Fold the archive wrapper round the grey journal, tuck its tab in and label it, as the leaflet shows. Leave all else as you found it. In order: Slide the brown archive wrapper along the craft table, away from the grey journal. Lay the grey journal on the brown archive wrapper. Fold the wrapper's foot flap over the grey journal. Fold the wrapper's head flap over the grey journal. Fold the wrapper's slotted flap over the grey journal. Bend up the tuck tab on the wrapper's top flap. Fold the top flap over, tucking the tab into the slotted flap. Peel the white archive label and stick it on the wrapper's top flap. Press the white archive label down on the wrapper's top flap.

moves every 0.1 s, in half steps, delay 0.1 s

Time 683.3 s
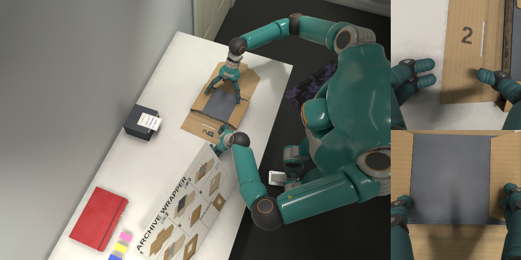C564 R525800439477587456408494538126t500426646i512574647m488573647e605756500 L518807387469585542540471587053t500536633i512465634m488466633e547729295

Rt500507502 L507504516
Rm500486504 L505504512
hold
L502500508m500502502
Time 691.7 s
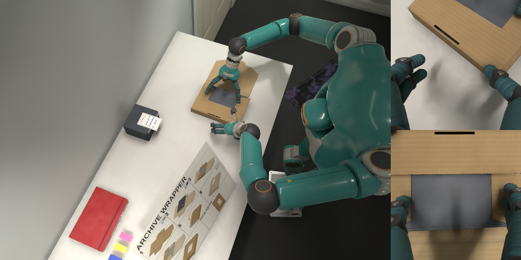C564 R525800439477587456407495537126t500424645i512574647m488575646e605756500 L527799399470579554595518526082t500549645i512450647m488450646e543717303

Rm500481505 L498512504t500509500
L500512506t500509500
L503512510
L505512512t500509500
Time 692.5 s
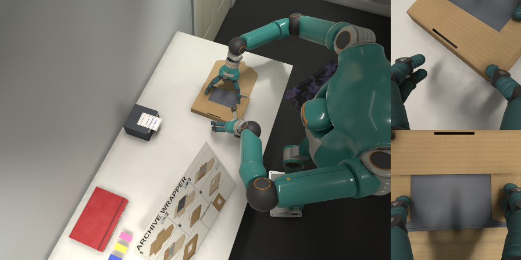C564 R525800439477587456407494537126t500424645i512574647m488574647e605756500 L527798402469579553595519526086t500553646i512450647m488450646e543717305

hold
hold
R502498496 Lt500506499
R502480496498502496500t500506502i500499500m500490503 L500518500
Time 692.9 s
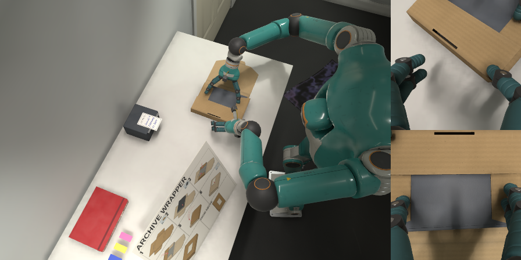C564 R525800439477587456407494537126t500424645i512574647m488574647e605756500 L527798402469579553595519527086t500553646i512450647m488450646e543717305

R500474500498510496500t500506502i500494502m500495502 Lt500506500
R502480508498518494500t500512503i500487504m500497501 Lt500505500
R507488518498522494500t500522504i500480505m500488502
R512494525500526494500t500495497i500502498m500506497 Lt500504500
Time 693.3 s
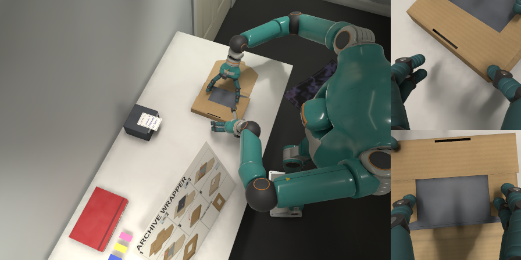C564 R526796439476587457410497544115t500434649i512569649m488564650e605755501 L527799402469579553595519527087t500554645i512450647m488450646e543717305

R514496531500528494500t500491495i500506496m500508496
R514498535498528494500t500491495i500507496m500508496 Lt500503501
R516498537498528492500t500500498i500501498
R516498535500528492500t500505499i500497499m500498499
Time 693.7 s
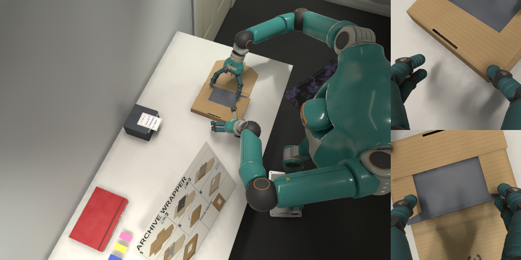C564 R529794446471588461421501561115t500434646i512566647m488566648e611753505 L527799402469579553595519527087t500553645i512450647m488450646e543717305

R514498535500528494500i500496499m500497499 Lt500503500
R514498537500528494500t500504500i500496500m500496500 Lt500503500
R516496539500528494500t500502500i500495500m500496500
R516496539500528492500i500495500m500495500
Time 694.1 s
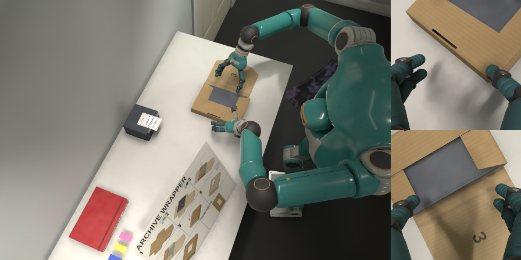C564 R532793454468589467436506577106t500439646i512562646m488563647e617751508 L528799402470579553595519526086t500553645i512450647m488450646e543717305

R516498537500526492500t500501500i500495500
R516498539500526494500t500505500i500495500m500496500
R516500539500528494500t500502500i500495500m500495500
R516502539500528494500t500506500i500495500m500495500 Lt500502500
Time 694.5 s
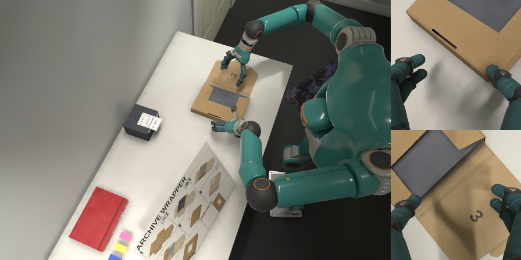C564 R536792463466590473454509588098t500442646i512557647m488558647e623748511 L528799402470579553595519526086t500553645i512450647m488450646e543717305

R516504539500528494500t500507500i500495500m500495500
R516504539498528494500t500506500i500495500m500495500
R516506539498528492500t500507500i500495500m500495500
R516508539500528492500t500507498i500495500m500495500 Lt500502501
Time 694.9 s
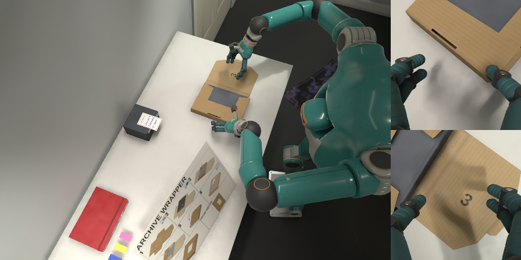C564 R540792471465591479474512596085t500449646i512551646m488552647e629746512 L528799402470579553595519526085t500552645i512450647m488450646e543717305

R514508539500528494500t500506498i500495500m500495500
R514508537500528494500t500503499i500495498m500495500
R514510535500528494500t500503497i500495496m500495498
R514512533500528494500t500503497i500494493m500495496
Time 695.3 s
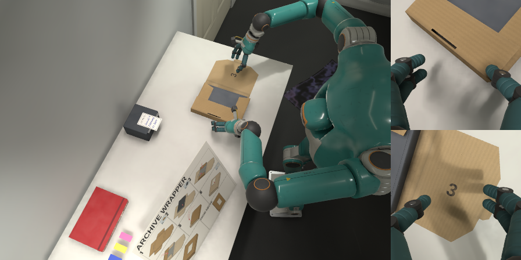C564 R543793480465593486496514599073t500456644i512545646m488546647e634744513 L528799402470579553595518526085t500552646i512450647m488450646e543717305

R512516531500528492500t500505494i500495494m500494494
R512520529500528492500t500505493i500495493m500495493
R512524527500528494500i500496493m500496493
R510524525500528494500t500502496i500496493m500496493
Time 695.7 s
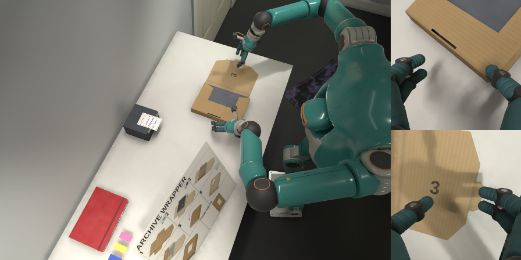C564 R546796487468594492518514597059t500461638i512537638m488538641e637744513 L528799402470579553595518526085t500552646i512450647m488450646e543717305

R507520524500528494500t500501497i500496494m500496493
R507518520500526494500t500501498i500497497m500496494 Lt500503500
R505512512500514496500t500502497m500497497
R500504504500504498500t500503496
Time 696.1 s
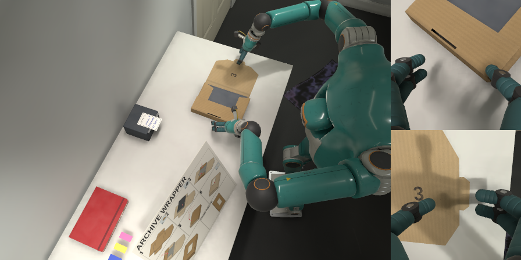C564 R549801492471596498538514591051t500464633i512532631m488533632e638746512 L528799402470579553595518526085t500552646i512450647m488450646e543717305

Rt500503499i500499500
Rt500503501i500496499m500496499
Rt500500501i500499500m500500499
Rt500500498i500501500m500501500
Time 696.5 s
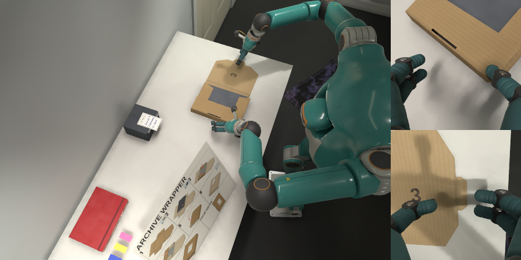C564 R549801492472596499540513591046t500467631i512530630m488531631e638747512 L528799402470579553595518526085t500552645i512450647m488450646e543717305

R500502502t500500498
R498504502
hold
hold
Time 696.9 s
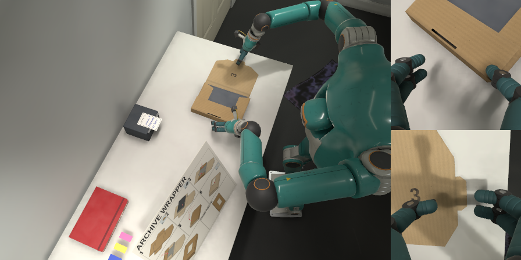C564 R549801492472596499540513591046t500468630i512531630m488531631e638747512 L528799402470579553595518526085t500552645i512450647m488450646e543717305

hold
R492510498494500502500
R488520497490500505500
R490526497
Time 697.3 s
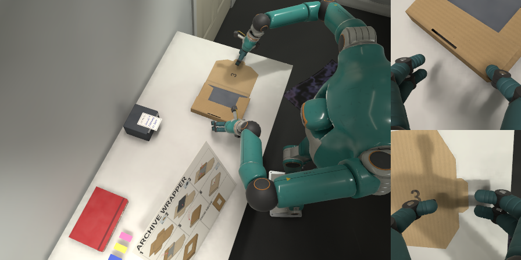C564 R548803492470595496540516590046t500468630i512531630m488531631e638747512 L528799402470579553595518527085t500552645i512450647m488450646e543717305

R496528498496500502500
R498526500
R500524502
R500514502 Lt500502501
